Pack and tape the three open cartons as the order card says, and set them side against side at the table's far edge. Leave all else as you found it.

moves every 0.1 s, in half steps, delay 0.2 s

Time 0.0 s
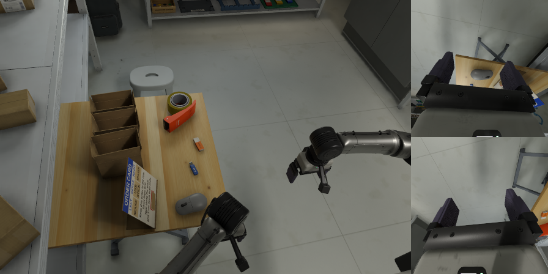C553 R601712374500600500402500478094e682673379 L529709319500600500402500478094e482687257

hold
R500496500 L500496500
R500486500e500488500 L500488500e500488500
R500474500e500474500 L500474500e501474498
R500464500e500462500 L500462500e501460498
R500454500e500456500 L500454500e499456502
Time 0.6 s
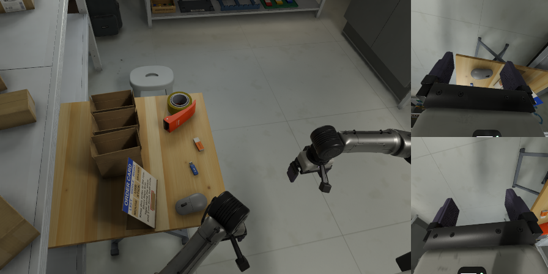C553 R601709374500600500402500478094e682672379 L529707319500600500402500478094e482686257

R500448500e499452502 L500448500e498454504
R500450500e499452502 L500450500e498456504
R500458500e500458500 L500458500e500460500
R500462500e500462500 L500462500e500460500
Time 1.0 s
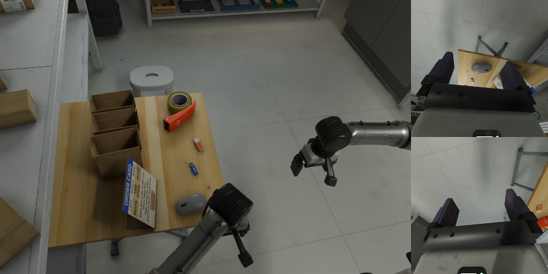C553 R601699374500600500402500478094e682663379 L529696319500600500402500478094e481677257

R500460500e500462500 L500460500e500460500
R500458500e500460500 L500458500e500460500
R500458500e500458500 L499458502e500458500
R500460500e500458500 L499460502e500458500
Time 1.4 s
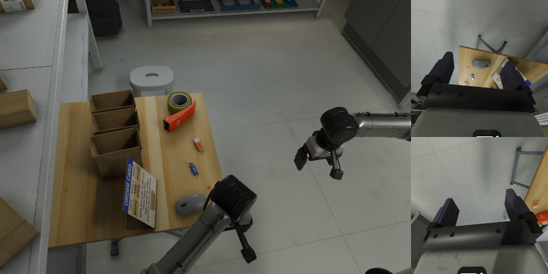C553 R601690374500600500402500478094e682654379 L529688319500600500402500478094e481668257

R500462500e500460500 L500462500e500460500
R500464500e500462500 L501464498e501462498
R500460500e500460500 L500460500e500460500
R500460500e500460500 L500460500e500460500
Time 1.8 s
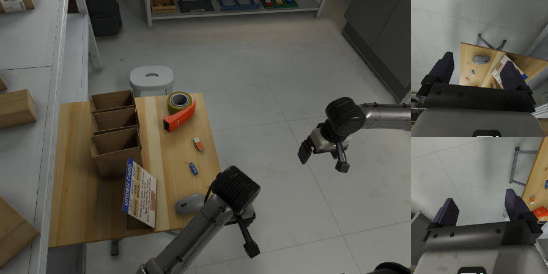C553 R601682374500600500402500478094e682645379 L529680319500600500402500478094e481659257

R500460500e500462500 L500460500e500460500
R500468500e500464500 L500468500e502462496
R500480500e501472498 L500478500e503470495
R500492500 Le502486496
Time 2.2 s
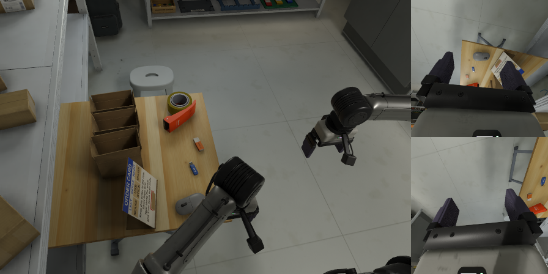C553 R601674374500600500402500478094e682636379 L529671319500600500402500478094e481650257

hold
hold
hold
hold
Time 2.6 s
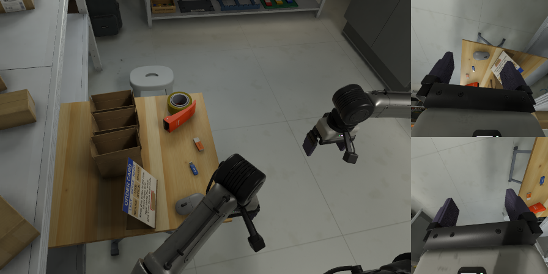C553 R601671374500600500402500478094e682633379 L529669319500600500402500478094e482647256

hold
B502500502
B505500506
B508500511
B512500516
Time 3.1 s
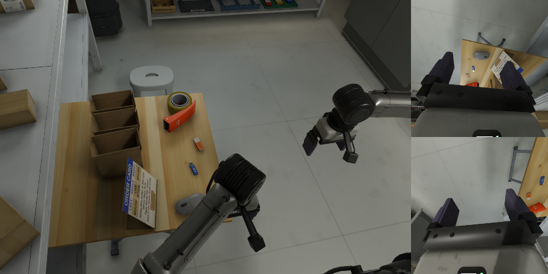C553 R600671374500600500403500478094e682633379 L529669319500600500402500478094e482647256

B516500521
B520499525
B523499529
B527499533
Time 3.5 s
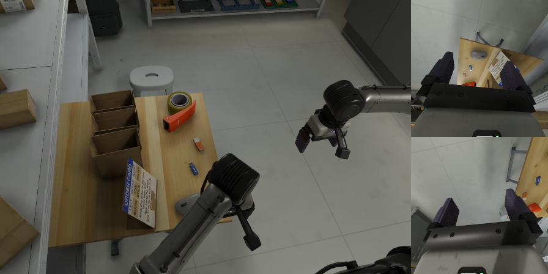C553 R594671377500600500404500473094e675633386 L525669319500600500404500474094e481647255

B531497537
B535496541
B539495545
B543492549
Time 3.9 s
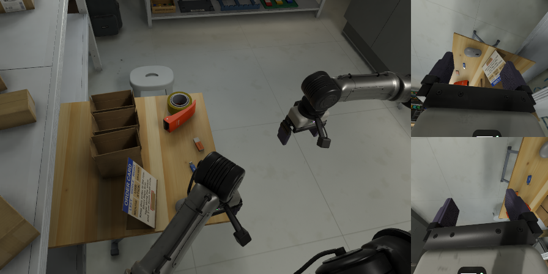C553 R581671385500600500407500464094e661633402 L518668320500600500407500464094e481647252

B547490552
B550488554
B553484557
B555480560
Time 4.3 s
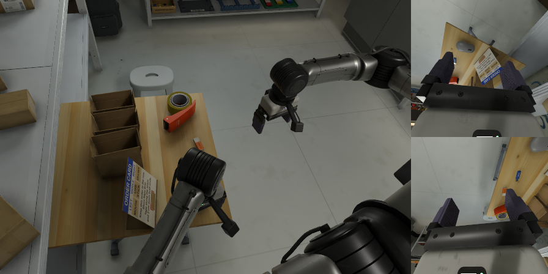C553 R563671396500600500413500451094e639633424 L510668322500600500413500451094e482647249

B558477562
B560474564
B561470566
B561465567
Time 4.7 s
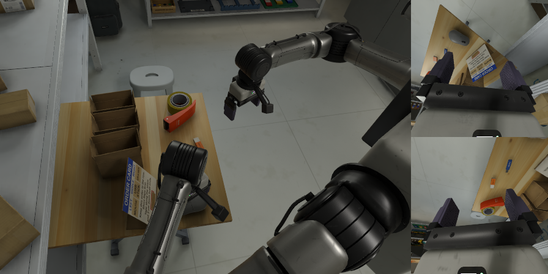C553 R541671409500600500423500436094e611633450 L502669327500600500423500436094e488647250

B561461568
B560457568
B558453569
B557451569
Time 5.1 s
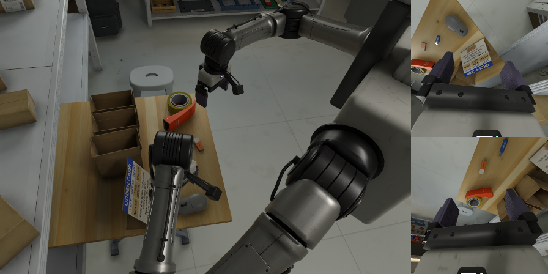C553 R518671422500600500438500422094e578633477 L497668334500600500438500422094e499647256

B554448569
B549445569
B546444568
B542444566
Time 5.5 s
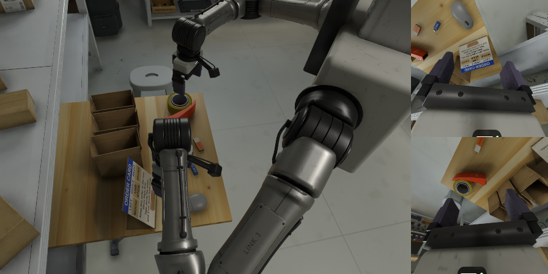C553 R498671434500600500455500411094e546633500 L495668343500600500455500411094e514647268

B538443565
B534443563
B529444561
B525446559
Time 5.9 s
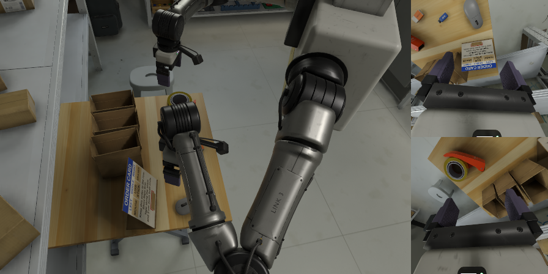C553 R484671443500600500474500403094e517633517 L499668353500600500474500403094e533647283

B522449557
B518451554
B514454551
B511458547
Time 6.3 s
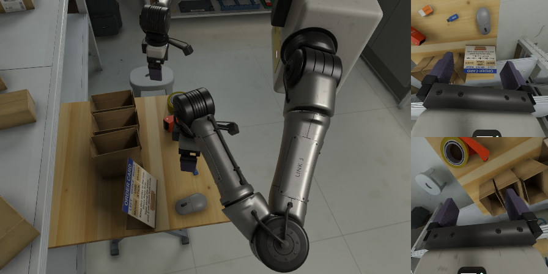C553 R475671449500600500492500400094e495633527 L507669364500600500492500400094e552647300

B509462544
B507465540
B505469536
B504473532
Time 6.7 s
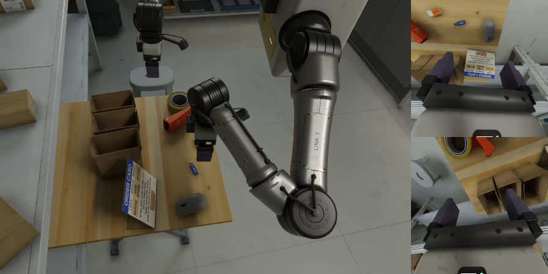C553 R471671451500600500507500400094e479633532 L515669372500600500506500400094e569647315

B503477528
B501481524
B500484519
B501488514
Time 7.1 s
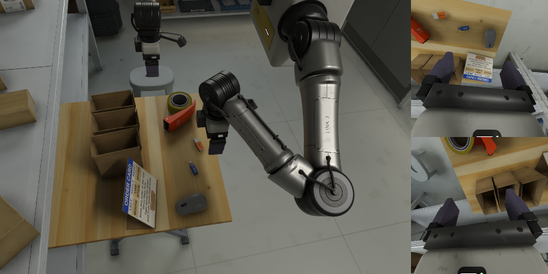C553 R470671452500600500517500401094e469633533 L521668377500600500516500401094e580647326

B501492510
hold
hold
hold
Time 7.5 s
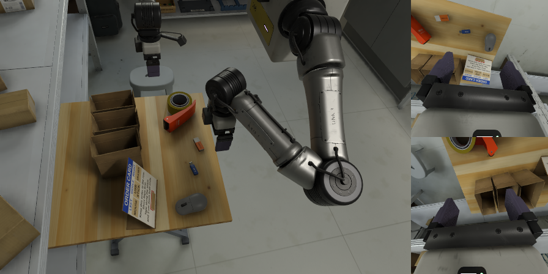C553 R470671452500600500521500402094e465633533 L524669380500600500521500402094e586647332

R485520463497498510460 L487536482502498496494e505478494
R466540429495496520460 L468570466502494492500e505468487
R462548411494494521460 L465582453503494490500e496492498
R462546411494494521500 L466582451503494490500
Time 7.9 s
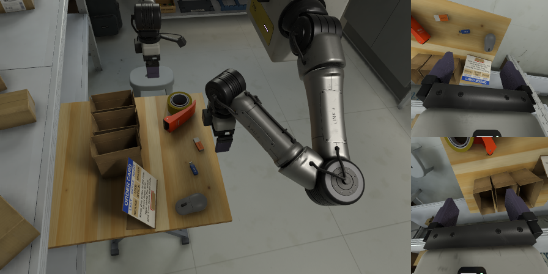C553 R469673449497600499522500402094e466633531 L523671379501600501522500402094e587645331

R464546417493496523500 L469588460503494490500
R463548418492496525460 L468590466503494490500
R462548416492494525460 L470590467503494490500
R462546411493494523464 L472590466503494490500
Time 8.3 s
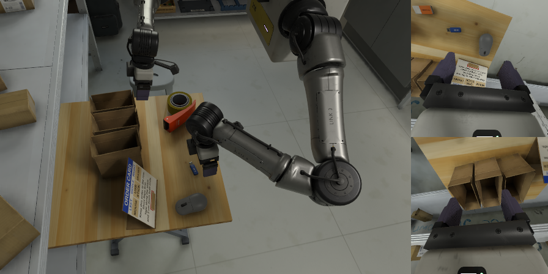C553 R461683430482598495525499403075e468636515 L516690369509600503526500404088e586648333

R464544412493494523500e533510418 L475592465503494490500
R465546415493494523500e539512419 L474592467502494492500
R462546416493496523500e549514413 L475592469502494492500
R465544419493496523500e556514412 L478586473501494489500
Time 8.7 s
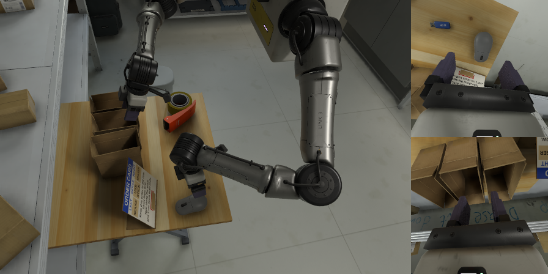C553 R453693412466593489529499404039e474639498 L510709361517598506531501405088e581658338

R479526449 L484554483
R494508481499498506500
hold
R499500502 L499500502
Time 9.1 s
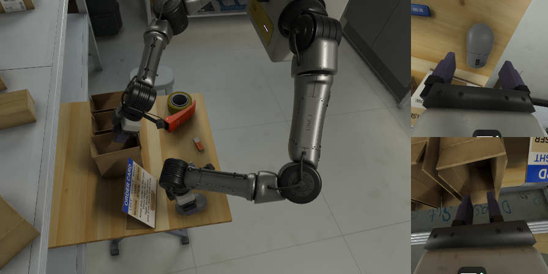C553 R446701397454587484532500405030e484642482 L506726356523597508535500406088e575666343

hold
hold
L501498498
L501498498
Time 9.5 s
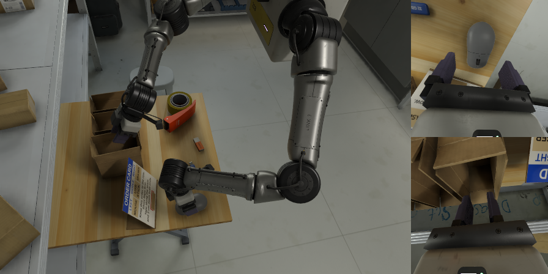C553 R446701397453587484532500405030e485642482 L505726356523597508534499406088e575666343

hold
hold
R499512502 L494520499507500486500
R501524503 L487540498512500472500
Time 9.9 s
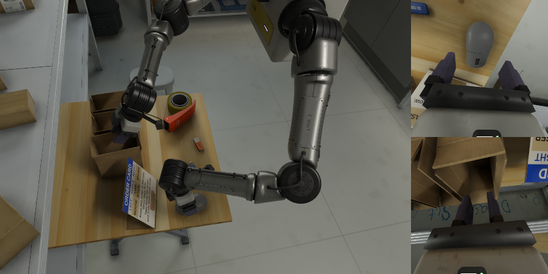C553 R446701397453587484532500405030e485642482 L506726356523597508534499406088e575666343

R501530503 L482548500513500466500
R499532502 L485544499513502466500
R500526500 L490534497510502471500
R503516499 L495524497505500480500
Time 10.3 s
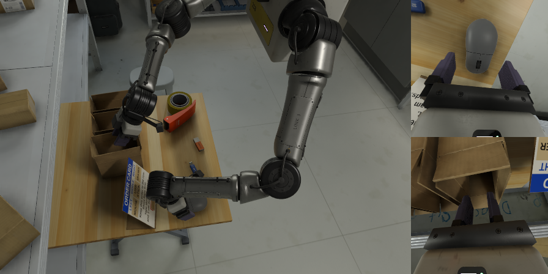C553 R446706397453587484532500405030e486644481 L503734355542590516534500406088e565670348

L496516498503500490500
R500502500 L500510500
L500504500
hold
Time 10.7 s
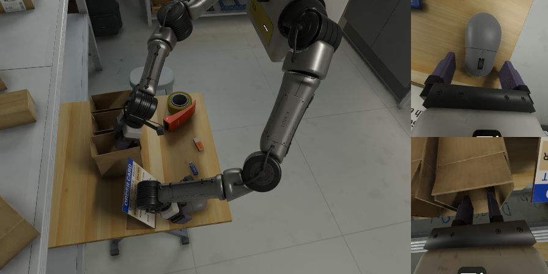C553 R446709397453587484532500405030e488646480 L502739355553583519534500406088e554673354

hold
R500500500500500500540 L500500500500500500460
R500500500500500500540 L500500500500500500460
R500500500500500500540 L500500500500500500460
R500500500500500500536
L500500500500500500460
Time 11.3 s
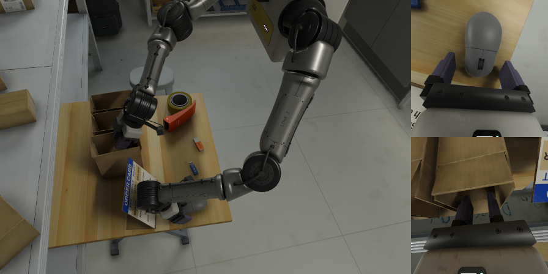C553 R446709397453587484532500405035e488646480 L502739355553583519534500406088e554673354

L500500500500500500460
L500500500500500500460
L500500500500500500460
L500500500500500500490
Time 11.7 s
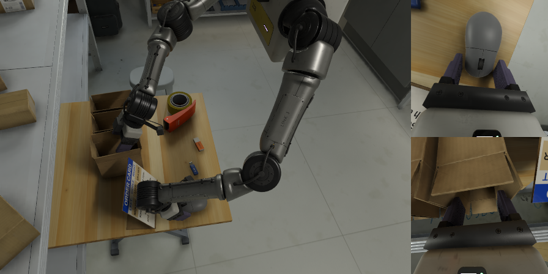C553 R446709397453587484532500405070e488646480 L502739355553583519534500406058e554673354

L500498500500500500490
L500498500500500500490
hold
hold
L498500499
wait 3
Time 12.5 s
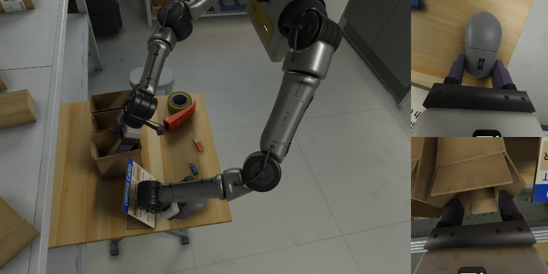C553 R446709397453587484532500405071e488646480 L502739355553583519534500406054e554673354

hold
hold
L501500503
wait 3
R500480500 L500490500
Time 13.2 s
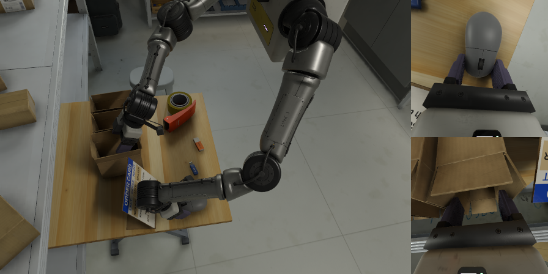C553 R446709397453587484532500405071e488646480 L502739355553583519534500406054e554673354

R500460500500500500490 L501478498498500504500
R498452499500500500471 L503464499490500524500
R504454505 L506450501484500546500
R530458529500498496500e460478547 L504438506482500554500
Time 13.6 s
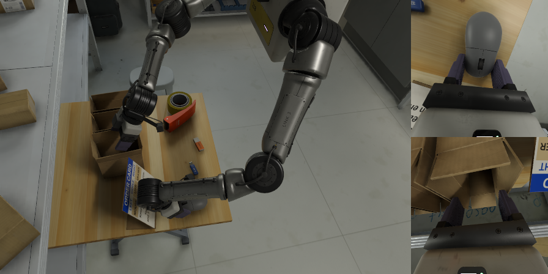C553 R446704397453587484532500405071e486644481 L502736355550585518534500406054e555672353

R556462558503494490500e448480572 L492430512482500554500
R565474580507490486500 L469420525482500554500
R572492588511488483500 L455410535484502554500
R579514587511486479500 L452404545484502548500
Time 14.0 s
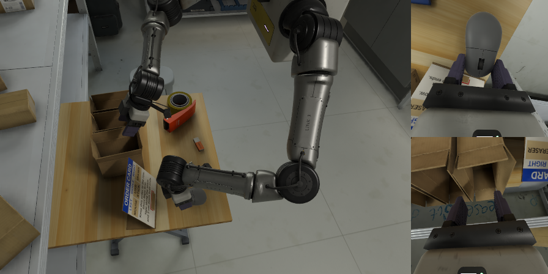C553 R454695405457589484535500406050e478640491 L501722357513599504534499406054e573666343

R581532584513486475500e484522571 L453408557486502540500
R577546582513486475500e491524563 L449416573489500530500
R572556579512486477500 L447426583494500521500
R567568576511486479500 L442434587496500512500
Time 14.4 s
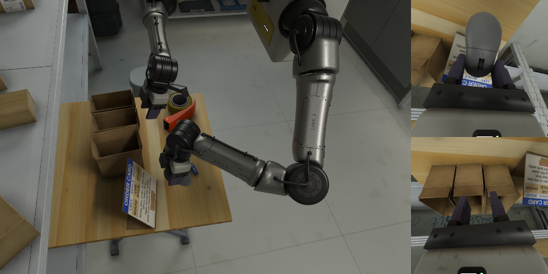C553 R471698423473595487545501411042e472643508 L491702368479597493532500405054e577663341

R565578571510488480500 L439442588
R560584564509490482500 L427452582
R553584558508490484500e516540535 L414462573
R535556538 L399474552501500498500
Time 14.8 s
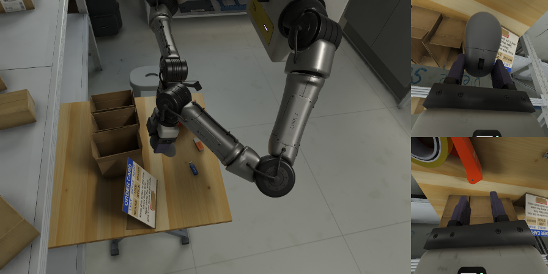C553 R483711438486599492552500415042e473651520 L480690384472595490533500406054e560669349

R514522516502498496500 L388484531
L379494508
L382500494
L421502491
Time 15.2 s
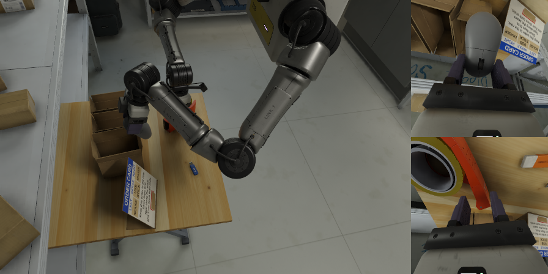C553 R491723447494600495556500417042e475657525 L455684397473596491533500406054e536670362

L471502496
hold
hold
hold
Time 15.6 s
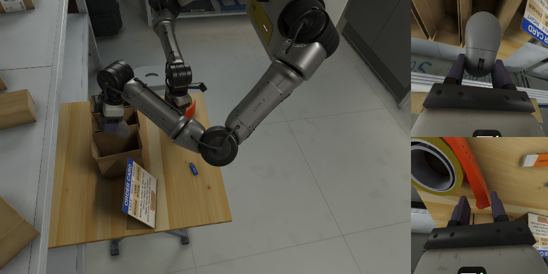C553 R491723446494600496556500417042e475657525 L441684396473596491533500406054e525666368

hold
R498500499 L498500499
R498500499 L499500497
L499500497
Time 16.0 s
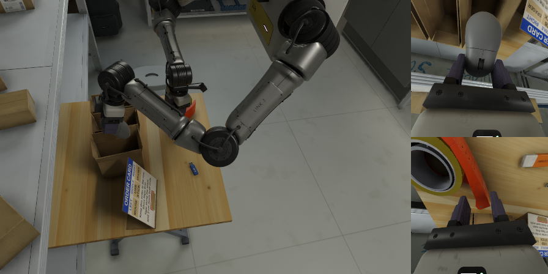C553 R491723446494600495556500417042e475657525 L442684396473596491533500406054e525666368

hold
hold
hold
L501540503
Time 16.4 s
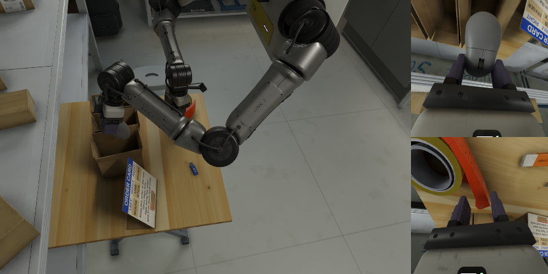C553 R491723446494600495556499417042e475657525 L441684395473596491533500406054e525666368

L503578504
L504594505500502500500
L504588502
L500578500
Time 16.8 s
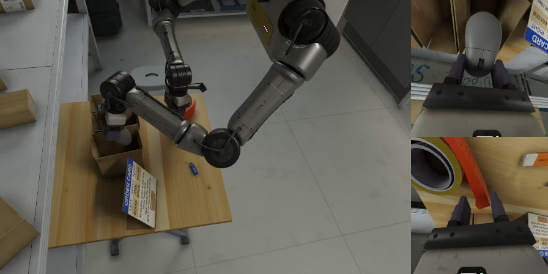C553 R491723446494600495556499417042e475657525 L442695396473596491533500406054e527669369

L498566499
L500556500e508510506
L502546501
L500532500
